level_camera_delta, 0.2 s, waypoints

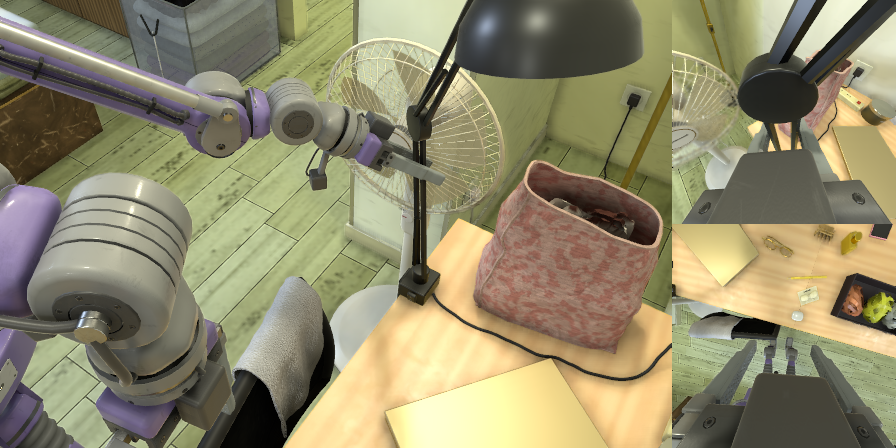R -115 493 208, 0 100 0, -40 0 -92, 80. L 138 646 700, 82 55 12, 29 -22 -93, 36. Camera 886, 0 74 68, 100 0 0

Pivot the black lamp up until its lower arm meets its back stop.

R500499503500500500500 L497502509499499500530
